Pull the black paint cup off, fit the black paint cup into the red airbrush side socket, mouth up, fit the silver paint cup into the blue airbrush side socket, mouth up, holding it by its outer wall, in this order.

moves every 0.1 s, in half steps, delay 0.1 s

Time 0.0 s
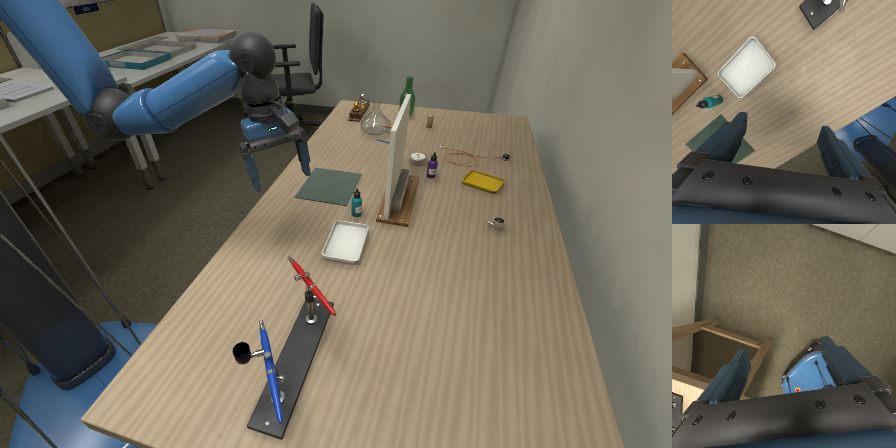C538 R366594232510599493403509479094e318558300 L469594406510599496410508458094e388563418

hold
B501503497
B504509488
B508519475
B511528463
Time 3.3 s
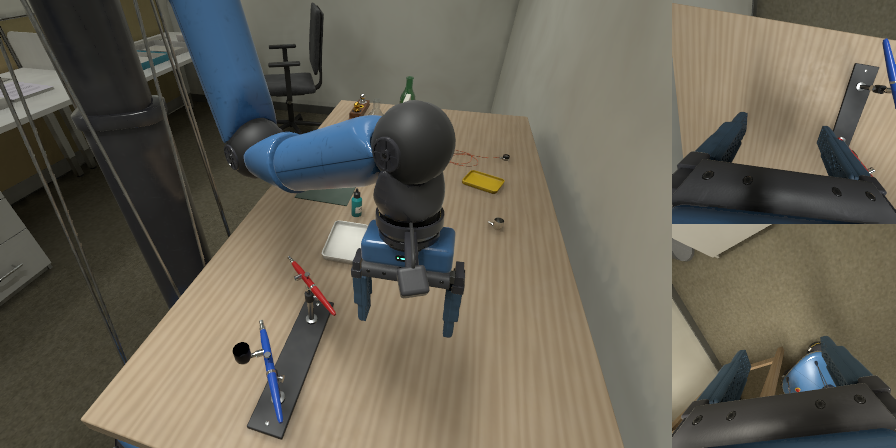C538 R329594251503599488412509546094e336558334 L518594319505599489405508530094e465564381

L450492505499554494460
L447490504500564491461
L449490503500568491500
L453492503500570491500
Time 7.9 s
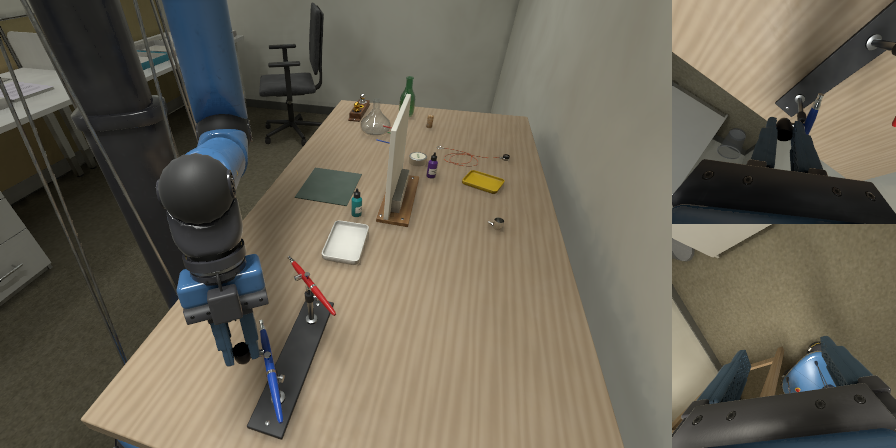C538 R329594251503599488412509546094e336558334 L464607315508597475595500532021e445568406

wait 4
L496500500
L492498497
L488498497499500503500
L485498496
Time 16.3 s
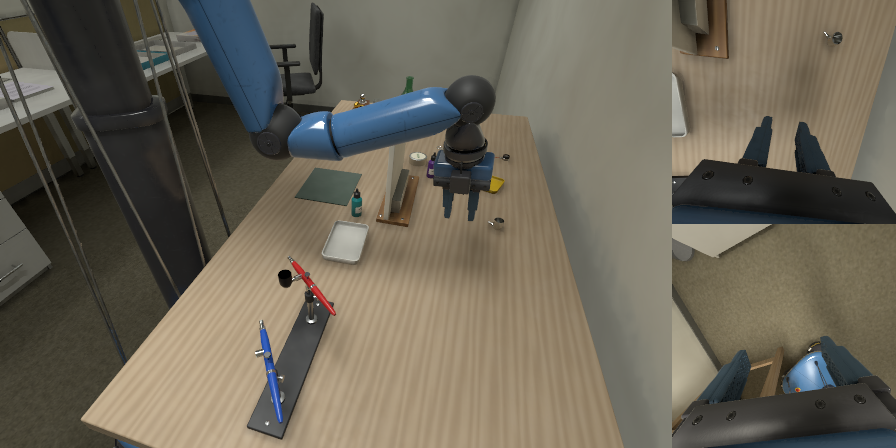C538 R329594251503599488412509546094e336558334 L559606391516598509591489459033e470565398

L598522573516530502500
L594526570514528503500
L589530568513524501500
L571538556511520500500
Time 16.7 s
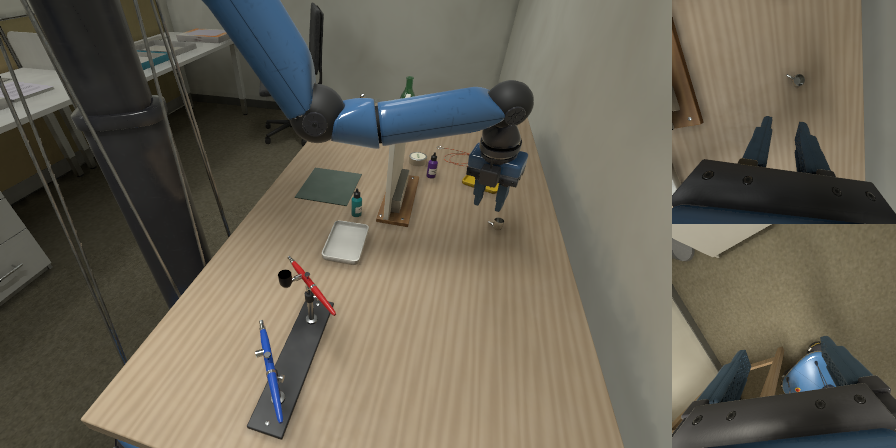C538 R329594251503599488412509546094e336558334 L580611407516598516580497440033e488558400

L551544541509514500500
L530538524
L514526511
L504514505
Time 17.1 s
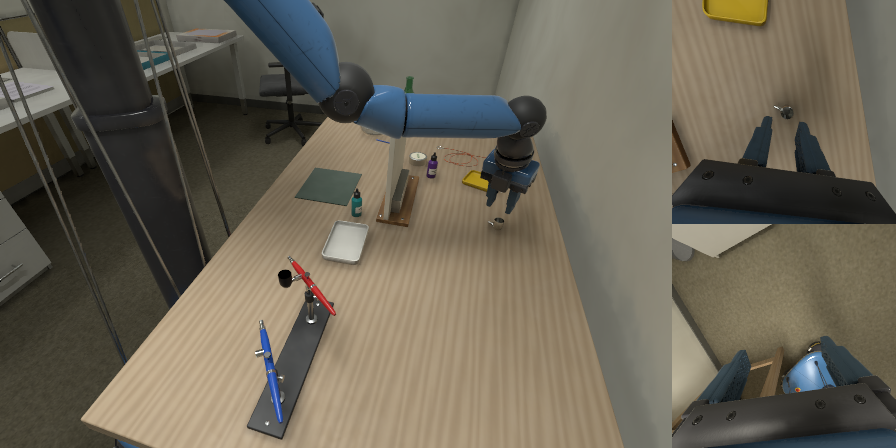C538 R330594251503599488412509546094e336558334 L589619415516597519575501434033e501550403

hold
L498500501500502500500
hold
hold
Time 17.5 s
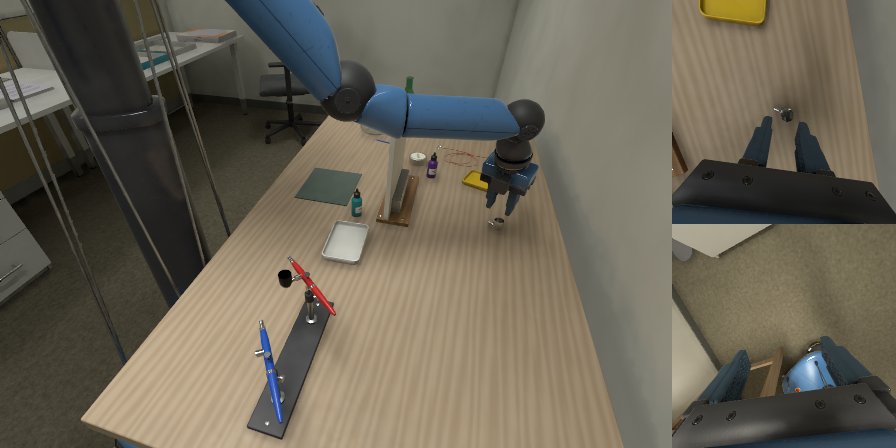C538 R329594251503599488412509546094e336558334 L590621415517597519574501433033e501549403

L504508498
L506520499500502500500
L510534502499504498500
L512544503499506498500
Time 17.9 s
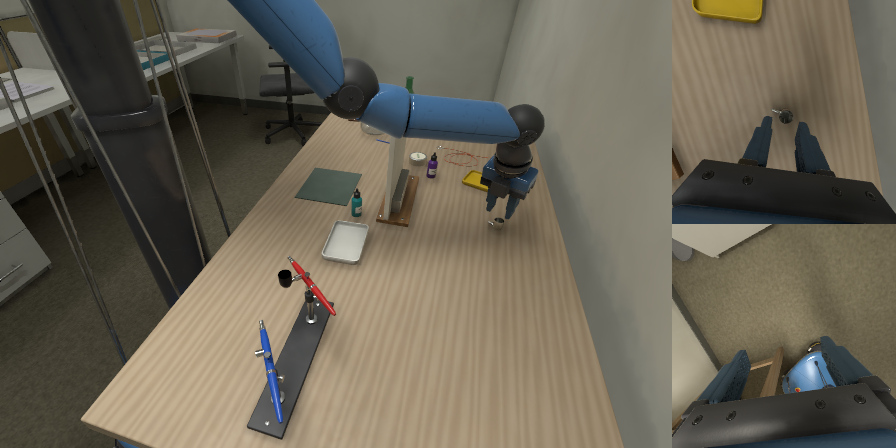C538 R329594251503599488412509546094e336558334 L591624415517597519573500432033e503548403

L511540504
L507530506
L504522505
L503516503
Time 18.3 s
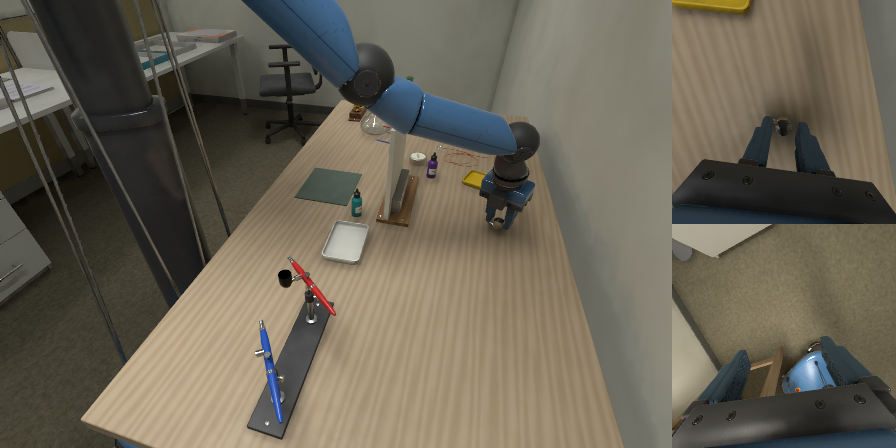C538 R330594251503599488412509546094e336558334 L593632416518597518572500431033e509543404

L501508502
hold
hold
L500498500500500500467
L500500500
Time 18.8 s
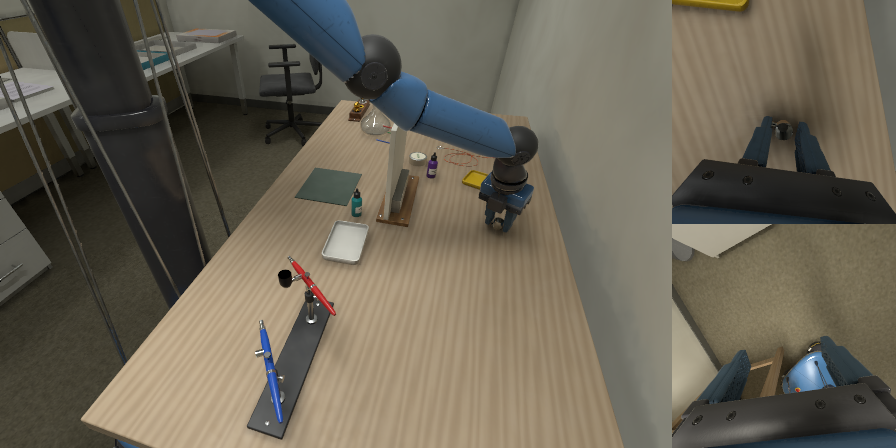C538 R329594251503599488412509546094e336558334 L593634417518597518572500431033e511540404

hold
hold
hold
hold
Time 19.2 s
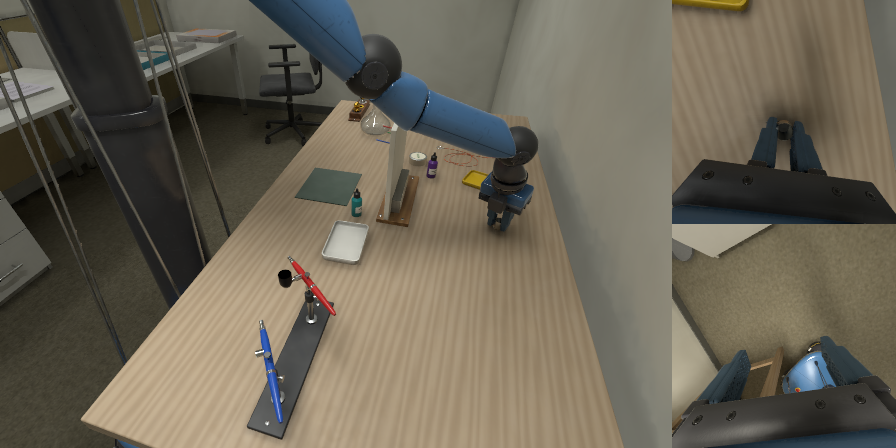C538 R329594251503599488412509546094e336558334 L593634417518597518572500431021e512540404

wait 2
L500488500
L497476499
L488460492500504500500
L476446484501510502500
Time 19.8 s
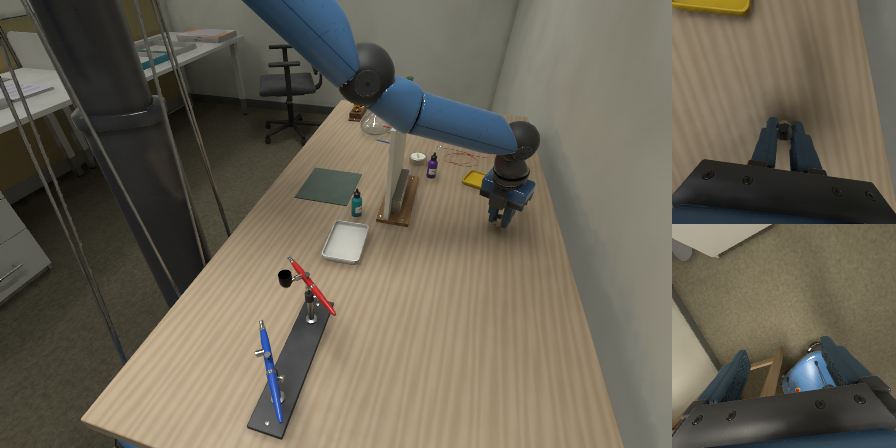C538 R330594251503599488412508546094e336558334 L593630416518597518572500430021e509543404

L456444469500514504500
L439452455500518504500
L425462443500524504500
L415470437499528507500
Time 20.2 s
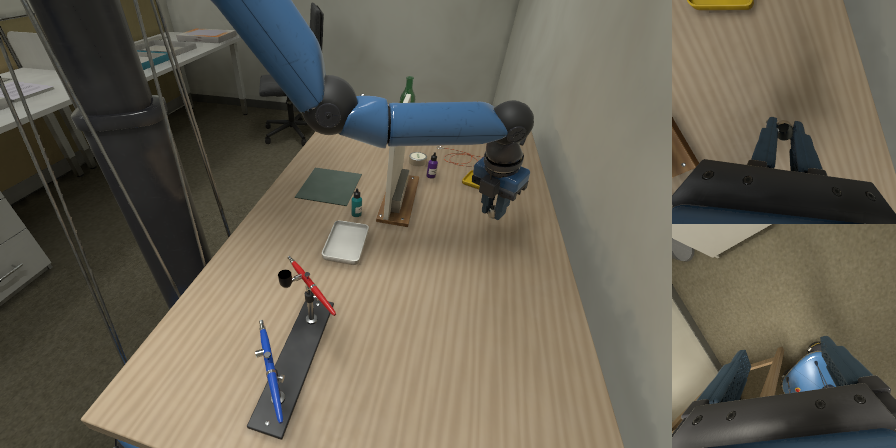C538 R329594251503599488412508546094e336558334 L582619408518597516563501422021e494555402

L409476431499532507500
L405476428499536507500
L402476427497540508500
L403478429496542506500
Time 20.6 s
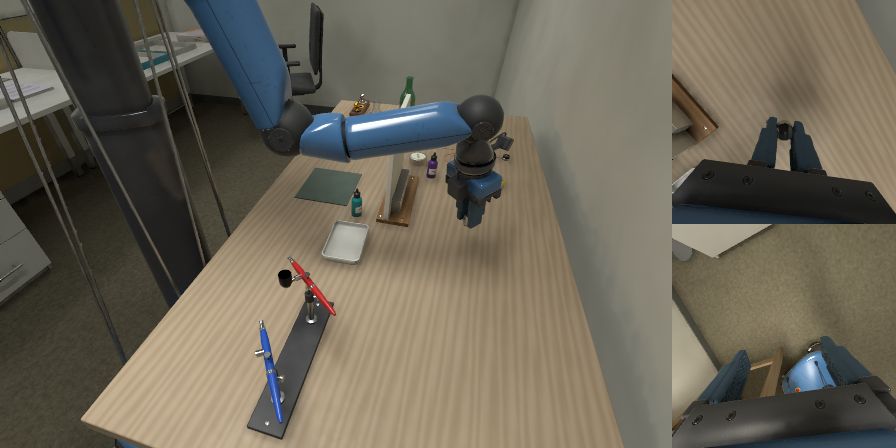C538 R329594251503599488412508546094e336558334 L562613393518598511541503409021e475563399

L405478428498542505500
L404476426498544505500
L405476428496546506500
L405478428495546504500
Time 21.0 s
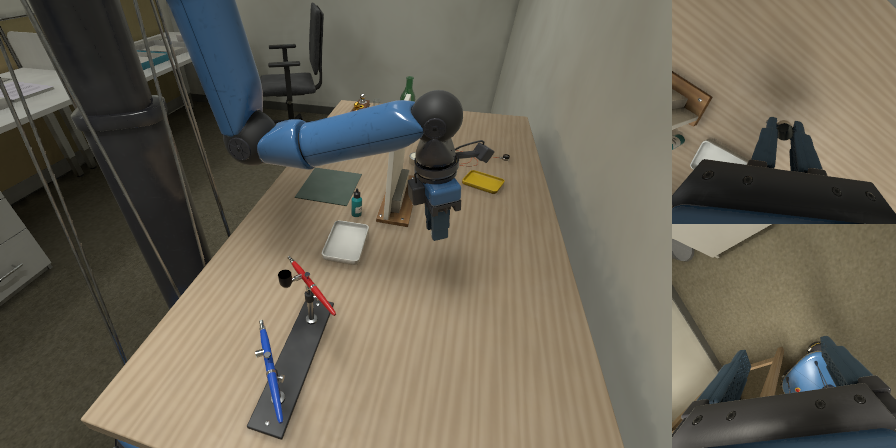C538 R329594251503599488412508546094e336558334 L541607377517599503510502400021e459567399

L404478426496548502500
L404476426496548502500
L404476426496546502500
L404476426496546500500
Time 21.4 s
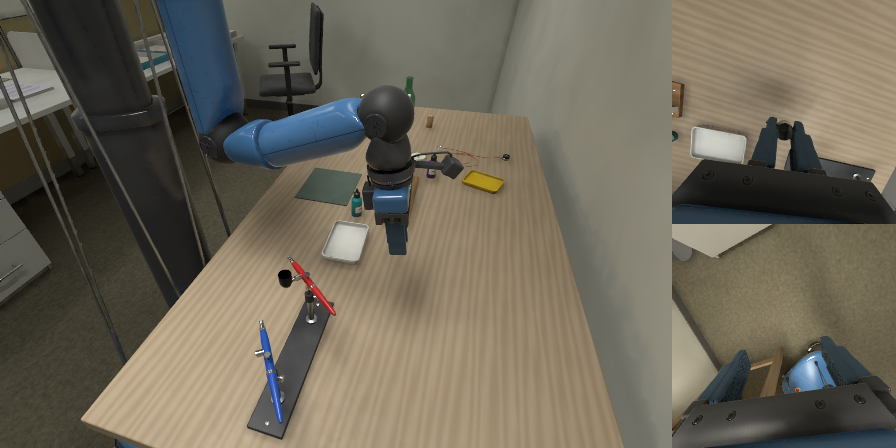C538 R329594251503599488412508546094e336558334 L520602361516599496475500403021e446568402

L405478428496546500500
L405478428496546500500
L404484426495544498500
L403492424495540498500
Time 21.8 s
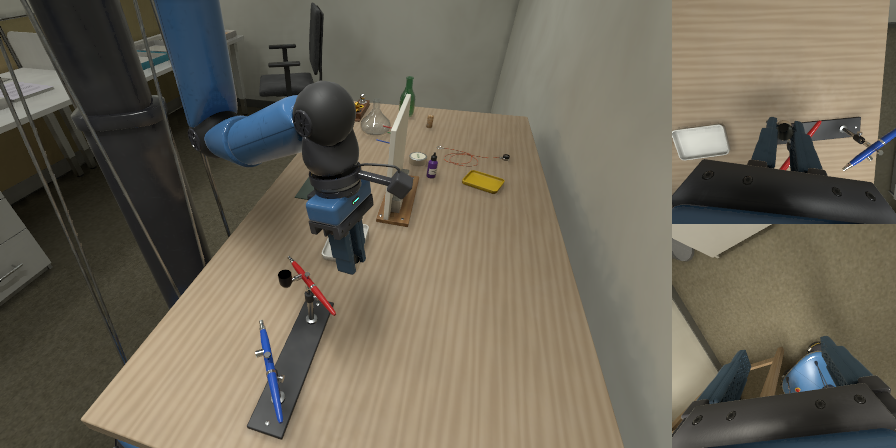C538 R329594251503599488412508546094e336558334 L502597348515598489447498415021e441568407

L402502425497538497500
L402512427497536497500
L404520426497534497500
L404524426495532498500
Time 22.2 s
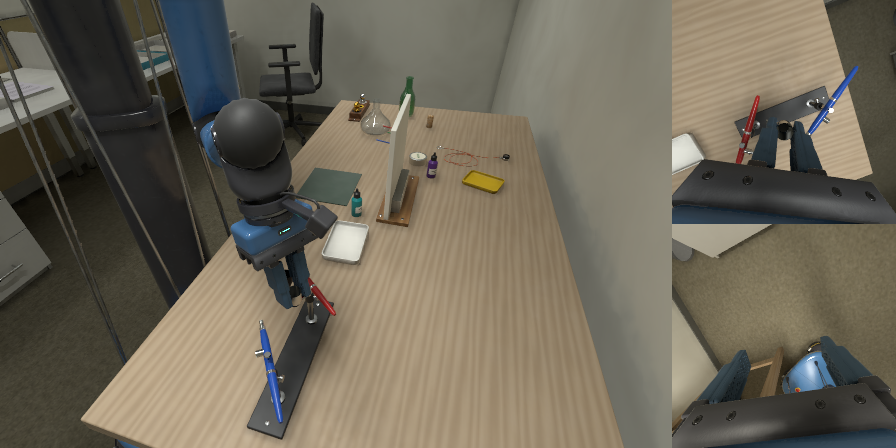C538 R329594251503599488412508546094e336558334 L479598330514597482423499436021e442568410

L412528434495526498500
L429530442497520497500
L450528456497514499500
L479524477
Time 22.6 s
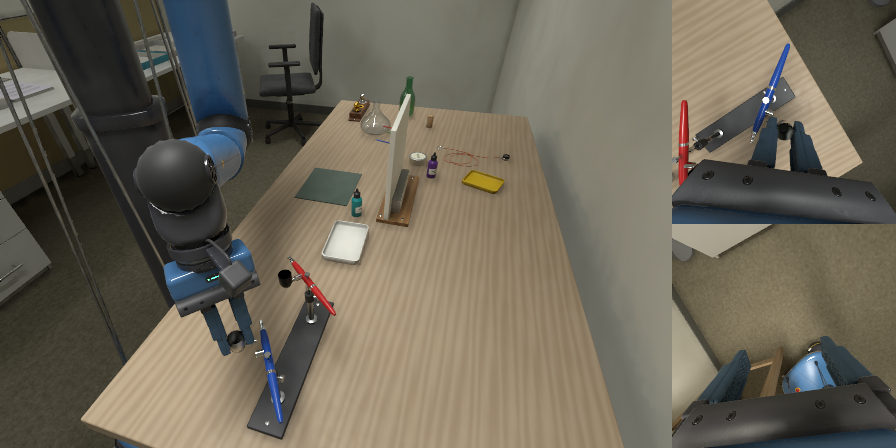C538 R329594251503599488412508546094e336558334 L461604316513597478413500451021e445568407

L496518491498502501500
L501510497
hold
hold
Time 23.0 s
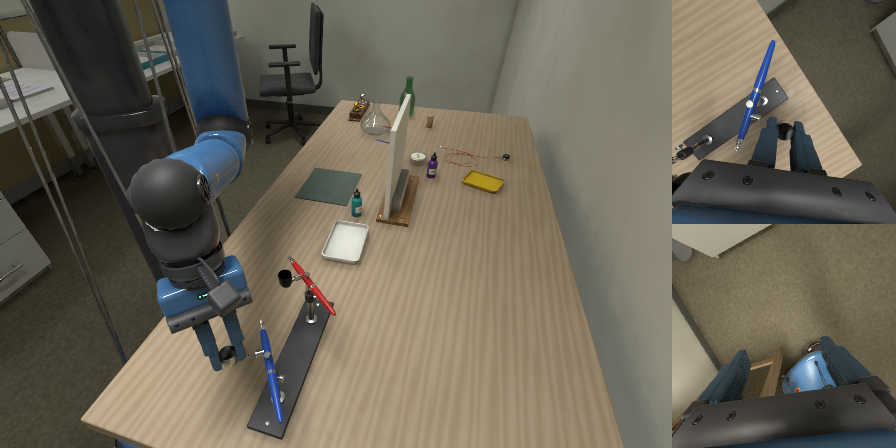C538 R329594251503599488412509546094e336558334 L460607314512597477412500452021e445568406

hold
L504498498
L507498501502502499500
L510500502
L511500504499500498500
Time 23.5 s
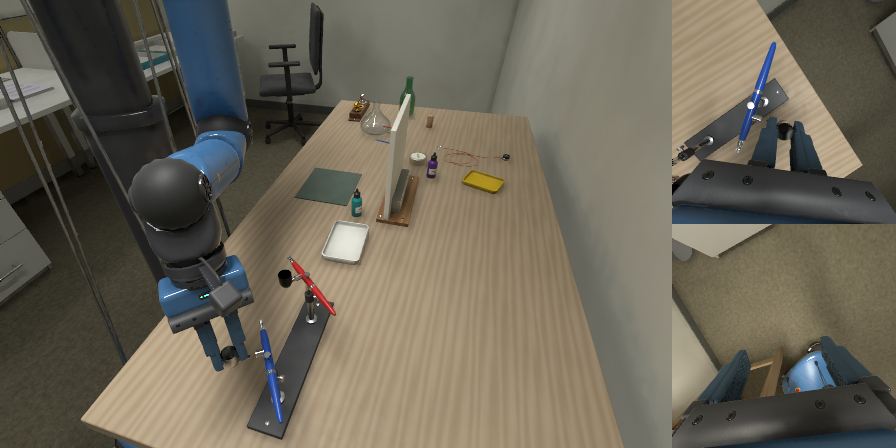C538 R329594251503599488412509546094e336558334 L461607314512597477412500453021e445568405

L511500504
L510500502
L512500501
L512500503
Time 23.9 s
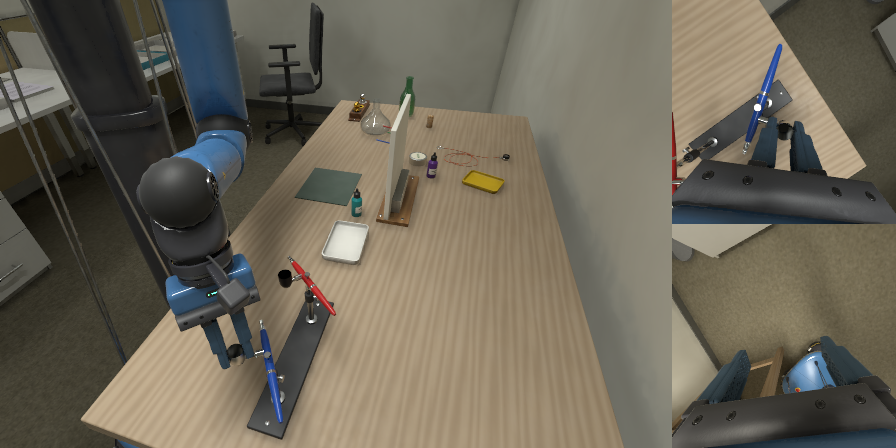C538 R329594251503599488412509546094e336558334 L463607315512596477412500453021e445568406

L517500504
L518500505501498497500
L517500504502498495500
hold
